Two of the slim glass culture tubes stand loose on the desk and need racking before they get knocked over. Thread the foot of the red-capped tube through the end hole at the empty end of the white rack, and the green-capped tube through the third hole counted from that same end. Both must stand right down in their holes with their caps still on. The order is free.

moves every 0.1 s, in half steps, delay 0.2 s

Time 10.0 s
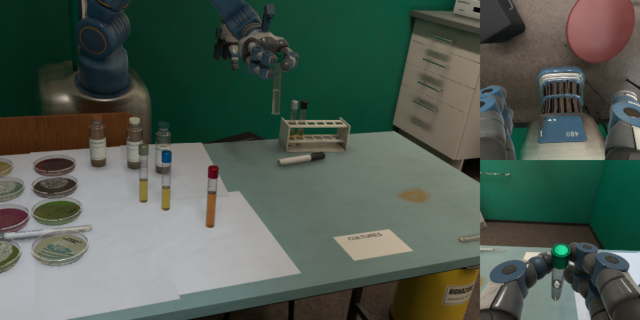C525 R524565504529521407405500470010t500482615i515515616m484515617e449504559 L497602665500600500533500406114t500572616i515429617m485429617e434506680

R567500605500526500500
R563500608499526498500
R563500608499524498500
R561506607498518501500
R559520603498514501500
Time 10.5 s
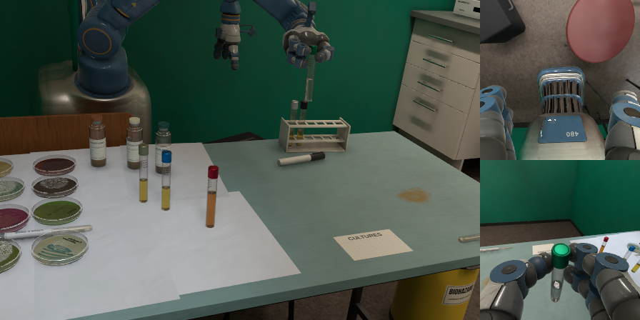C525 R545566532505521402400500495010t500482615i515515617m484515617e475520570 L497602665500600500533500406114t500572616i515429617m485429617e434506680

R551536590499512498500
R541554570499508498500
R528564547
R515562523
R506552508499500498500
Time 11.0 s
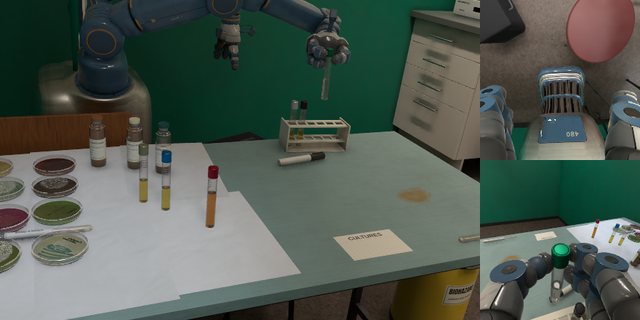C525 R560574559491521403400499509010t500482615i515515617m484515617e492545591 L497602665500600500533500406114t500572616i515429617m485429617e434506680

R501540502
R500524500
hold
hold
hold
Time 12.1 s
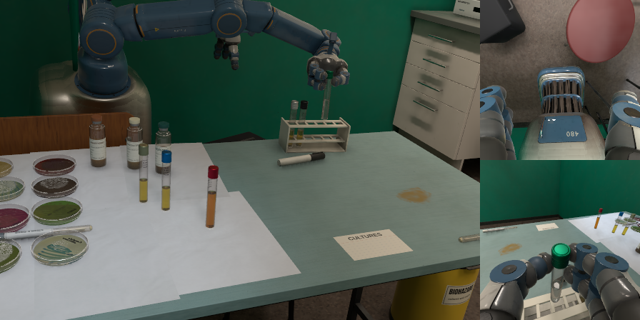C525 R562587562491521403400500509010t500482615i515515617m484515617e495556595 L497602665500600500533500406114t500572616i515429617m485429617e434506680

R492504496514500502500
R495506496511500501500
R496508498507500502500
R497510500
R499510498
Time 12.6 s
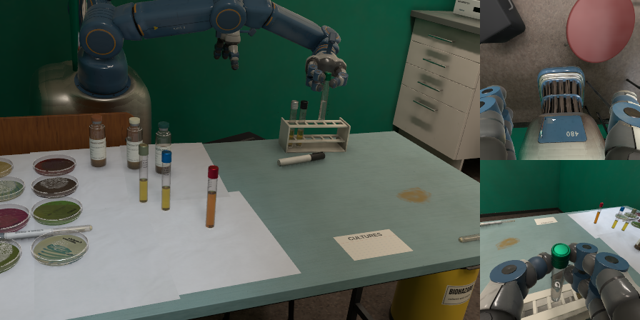C525 R561588561490528404400498509010t500482615i515515617m484515617e494553592 L497602665500600500533500406114t500572616i515429617m485429617e434506680

R499510498
R500510500
R498510501
R500510500
R499510498
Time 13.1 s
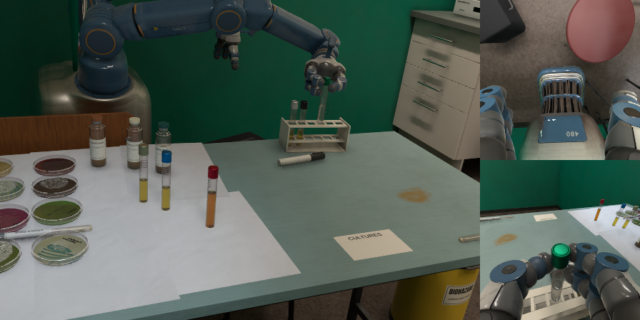C525 R560591561490529405400497509010t500482615i515515617m484515617e494554592 L497602665500600500533500406114t500572616i515429617m485429617e434506680

R499510498
R498510501
R498510501
R500510500
R499510498
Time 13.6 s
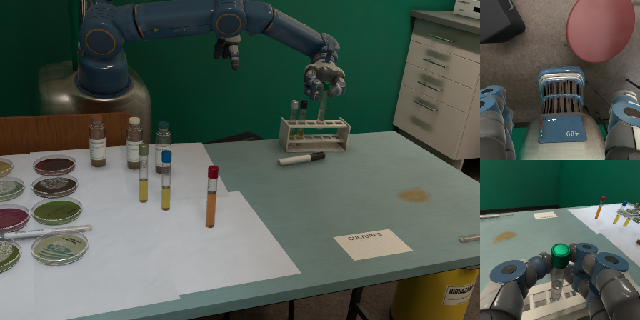C525 R560594561490529405400497509010t500482615i515515617m484515617e495556592 L497602665500600500533500406114t500572616i515429617m485429617e434506680

R499510498
R500510500
R500510500
R498510501
R498510501
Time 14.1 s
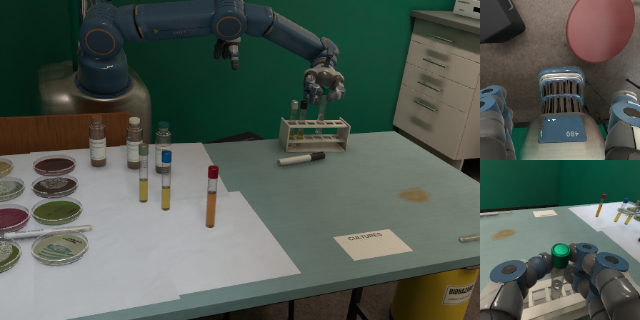C525 R560597561490529405400497509010t500482615i515515617m484515617e495557592 L497602665500600500533500406114t500572616i515429617m485429617e434506680

R500510500
R500510500
R500510500
R500510500
R499510498
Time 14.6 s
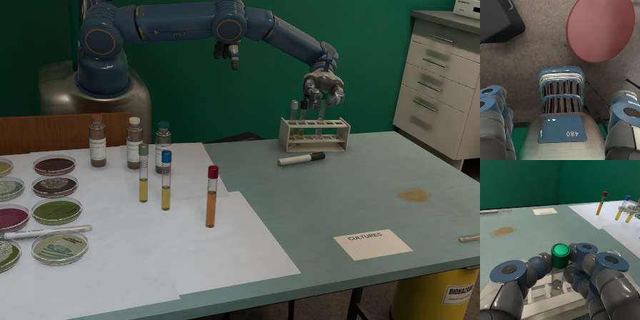C525 R560601561490529405400497509010t500482615i515515617m484515617e495559592 L497602665500600500533500406114t500572616i515429617m485429617e434506680

R499510498i500487493m503487493
R498510501
R498510501
R500510500
R499510498
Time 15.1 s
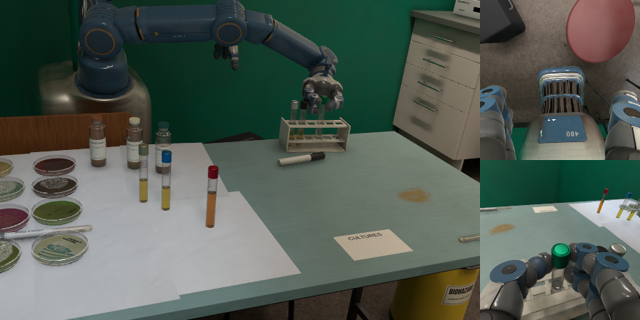C525 R560604561490529405400497509010t500482615i515515617m485515617e496561593 L497602665500600500533500406114t500572616i515429617m485429617e434506680

R499512498
R498510501t500511494i500492496m502491496
Rt500502499i500498499m500498499
Rt500499500i500501500m500501500
Rt500499500i500501500m500501500
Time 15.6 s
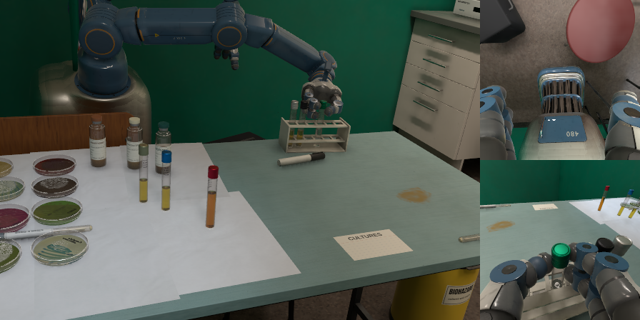C525 R560607561490529405400497509011t500482615i516515617m485516617e496564593 L497602665500600500533500406114t500572616i515429617m485429617e434506680

Rt500499499i500502499m500502499
Rt500498499i500502499m500503499
Rt500497499i500503499m500504499
Rm500503500
Ri500503501m500503501
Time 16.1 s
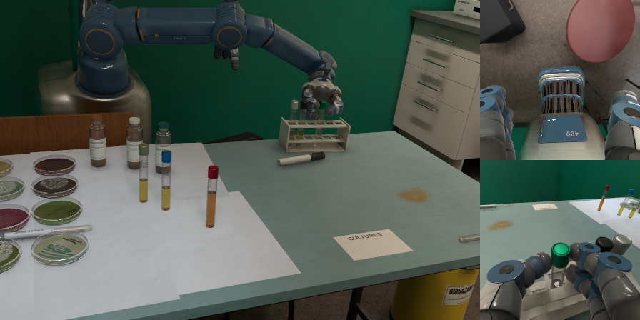C525 R560607561490529405400497509016t500479615i516518617m485518617e496564593 L497602665500600500533500406114t500572616i515429617m485429617e434506680

Rt500499501
hold
Rm500501500
Ri500501500m500501500
R499494506
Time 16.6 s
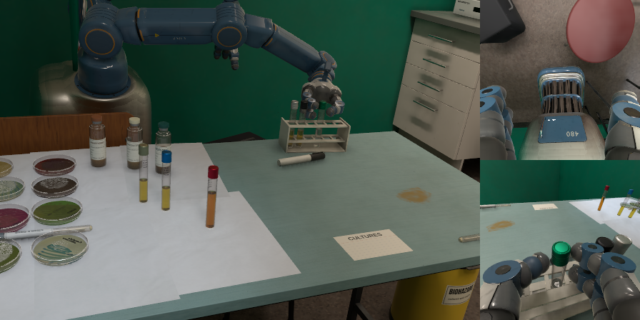C525 R560607561490529405400497509022t500477615i516521617m485521617e496564593 L497602665500600500533500406114t500572616i515429617m485429617e434506680

R503480523
R502458539
R499430541
R487420515t500497500i500503500m500503500
R462446461500502500500e481410459
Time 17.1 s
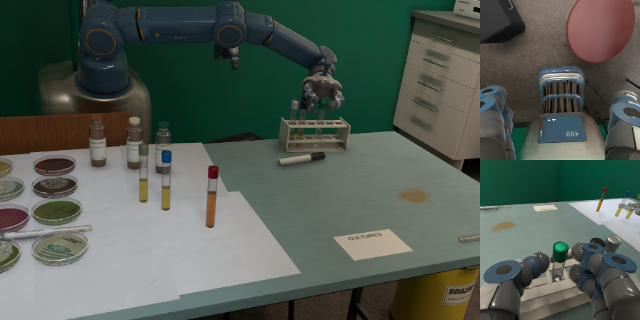C525 R561602566490529405400497509023t500477616i516522617m485522617e496562596 L497602665500600500533500406114t500572616i515429617m485429617e434506680

R443474413500504500500e474406429
R435490391497508500500e469426420
R436498390497508500500e470444427
R437500392497510500500
R437500392497510500500
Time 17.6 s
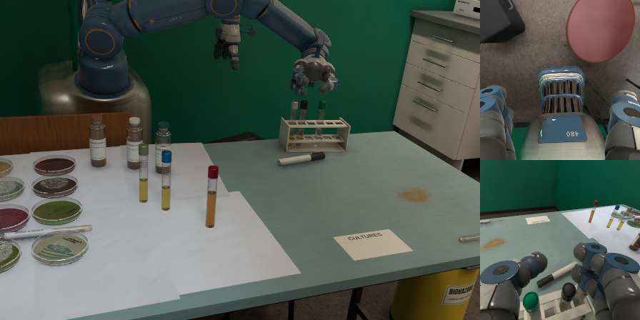C525 R550590553488528405401497512028t500474616i516524617m485525617e490541584 L497602665500600500533500406114t500572616i515429617m485429617e434506680

R436500390497510500500
R437498392496510501500
R437498392496510501500
R437500392497510500500
R436500393497510500500
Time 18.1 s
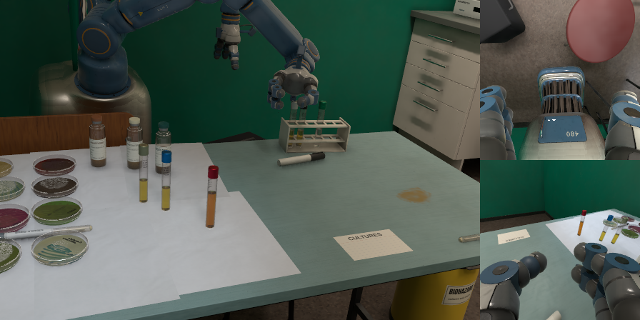C525 R533590522479525405402498521029t500474616i516525617m485525617e482531567 L497602665500600500533500406114t500572616i515429617m485429617e434506680

R436498393496510501500
R437498392496510501500
R437500392496510501500
R437500392497510500500
R439498398497508500500
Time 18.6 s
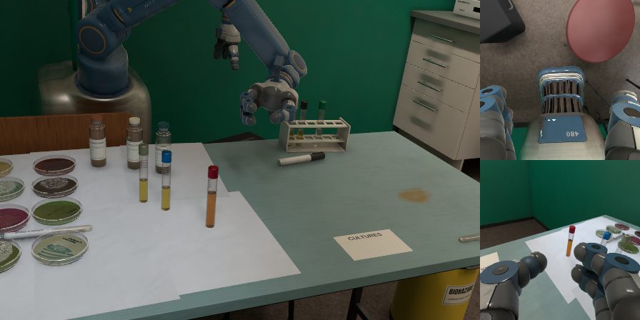C525 R516590492470521407405499530029t500474616i516525617m485525617e474528555 L497602665500600500533500406114t500572616i515429617m485429617e434506680

R449498410497506500500
R458500429497506500500
R468500449497504500500
R480500467498502501500
R492498486
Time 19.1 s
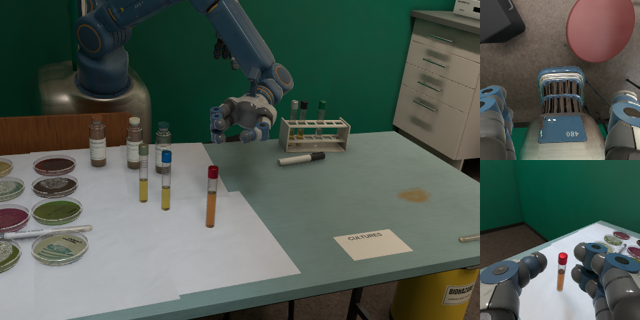C525 R501590466463518409407500538029t500474616i516525617m485525617e470531545 L497602665500600500533500406114t500572616i515429617m485429617e434506680

hold
hold
R500500500
hold
R499506498
R495520494
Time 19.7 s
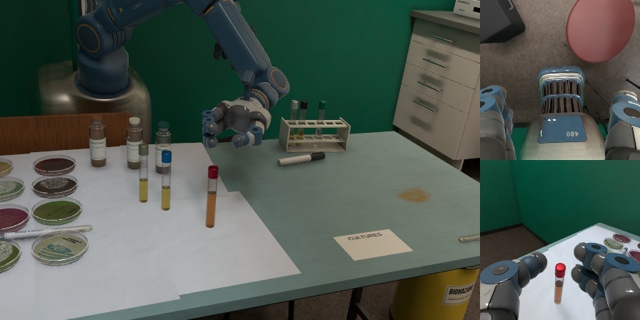C525 R499590461462517409408500539029t500474616i516525617m485525617e469532544 L497602665500600500533500406114t500572616i515429617m485429617e434506680

R491538489
R487552483
R485556477
R486548475
R490538480
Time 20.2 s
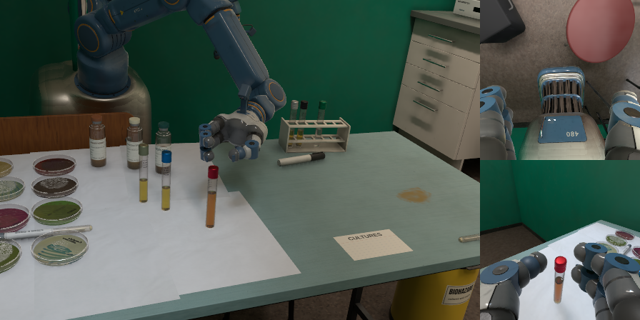C525 R497596459462517409408500539029t500474616i516525617m485525617e471537542 L497602665500600500533500406114t500572616i515429617m485429617e434506680

R492526486
R496518491
hold
hold
hold
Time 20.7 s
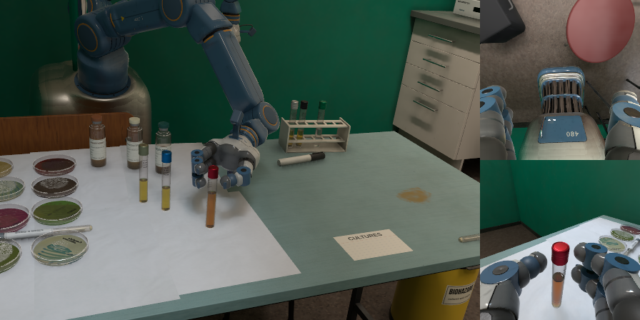C525 R494608454462517409408500539029t500474616i516525617m485525617e472544538 L497602665500600500533500406114t500572616i515429617m485429617e434506680

hold
Rt500503500i500496500m500496500
Rt500504500i500495500m500495500
Rt500504500m500495500
Rt500504500i500495500m500495500
Rt500505500i500495500m500495500
Ri500495500m500495500
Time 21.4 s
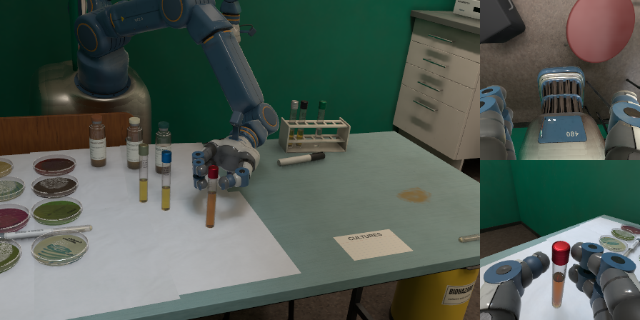C525 R494608454462517409408500539021t500477616i516521618m485521618e472545538 L497602665500600500533500406114t500572616i515429617m485429617e434506680

Rt500505500i500494500m500494500
Rt500499500i500499499m500493501
Rt500505497i500495497m500496497
R499500498t500512492i499490493m500491493
Rt500519488i499485491m500487490
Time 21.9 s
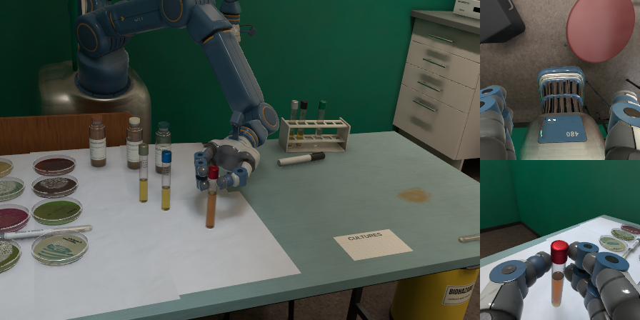C525 R494608454462517409408500539015t500479617i516517618m485516619e472544538 L497602665500600500533500406114t500572616i515429617m485429617e434506680

Rm500487491
R500494500
R500476500i500486492
R502454503
R509428508e480454507
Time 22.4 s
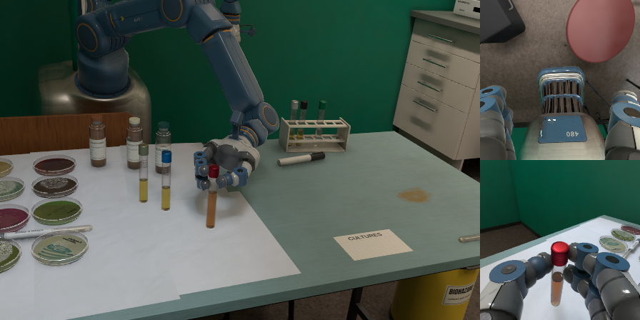C525 R494607453462517409408500539011t500482615i515516617m484515617e472544538 L497602665500600500533500406114t500572616i515429617m485429617e434506680

R520412520
R540410535500498500500
R561422554500494500500
R576446570500490500500
R587470577500488500500
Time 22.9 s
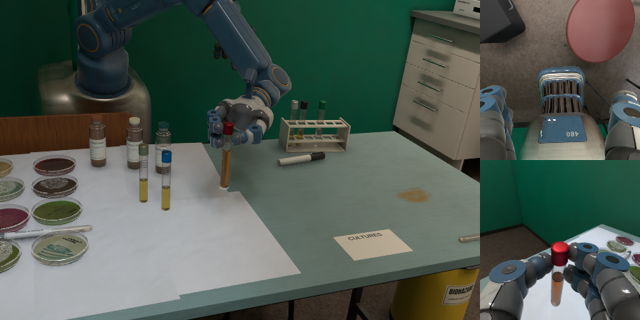C525 R501586460463518409407500537011t500482615i515516617m484515617e468532542 L497602665500600500533500406114t500572616i515429617m485429617e434506680

R591488579499486498500
R592498581499484498500
R590500585498482501500
R586500586498482501500
R582498588500484500500
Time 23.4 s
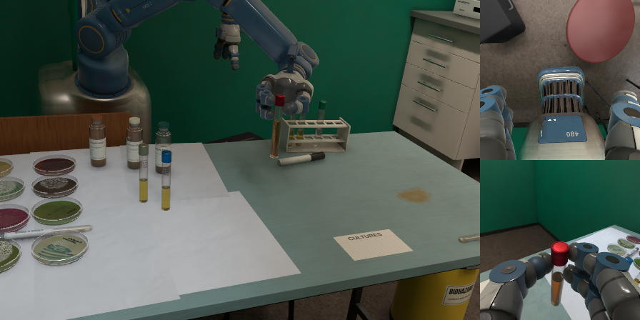C525 R525580482476518405403500525011t500482615i515516617m484515617e474530552 L497602665500600500533500406114t500572616i515429617m485429617e434506680

R579500593500484500500
R574500597500482500500
R567498600500482500500
R562500604500482500500
R557500607500482500500
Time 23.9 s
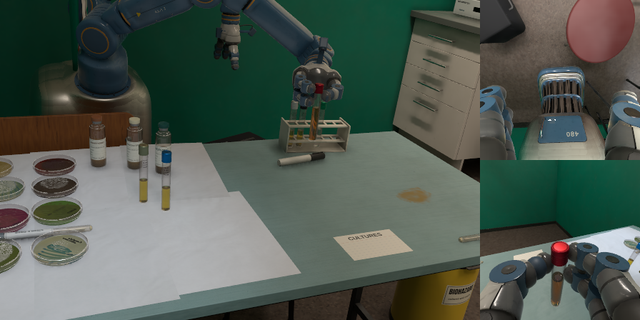C525 R547580508492518402400500508011t500482615i515516617m484515617e482534564 L497602665500600500533500406114t500572616i515429617m485429617e434506680

R552498611500484500500
R548498612500486500500
R547502610500486500500
R546504606499490498500
R543506596499494498500
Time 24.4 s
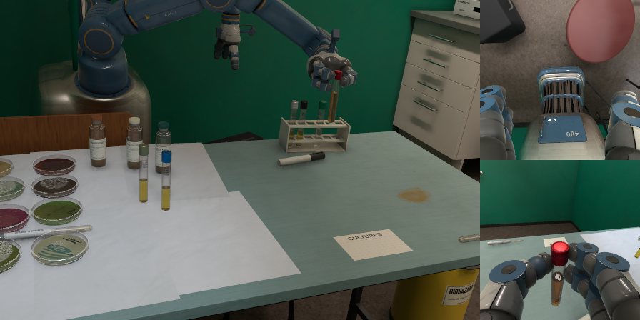C525 R562580539507518402400500493011t500482615i515516617m484515617e488538578 L497602665500600500533500406114t500572616i515429617m485429617e434506680

R536510583500496500500
R527516565
R519522548500498500500
R511524527
R506520511
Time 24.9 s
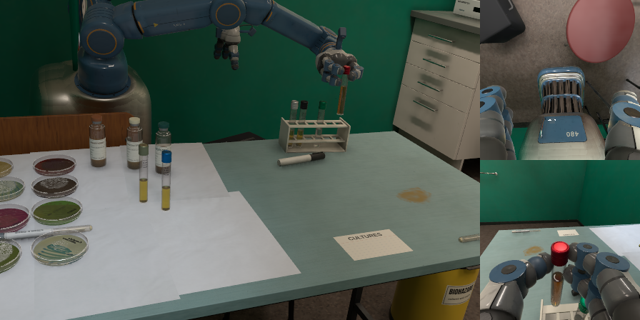C525 R572584562511518402401500488011t500482615i515516617m484515617e493551594 L497602665500600500533500406114t500572616i515429617m485429617e434506680

R501510502
hold
hold
hold
R499502498503500500500
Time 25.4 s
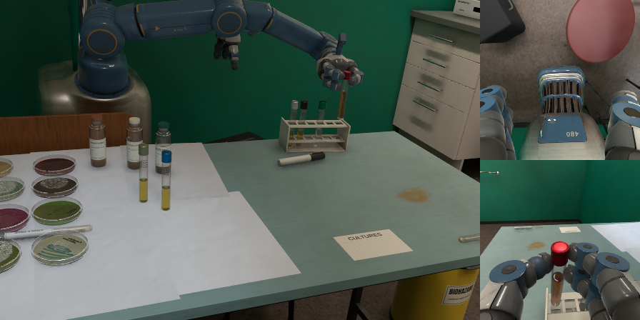C525 R573587565512517402401500488011t500482615i515516617m484515617e495556598 L497602665500600500533500406114t500572616i515429617m485429617e434506680

R499506498504500502500
R499506498504500502500
R499506498504500502500
R497508500
R497510500
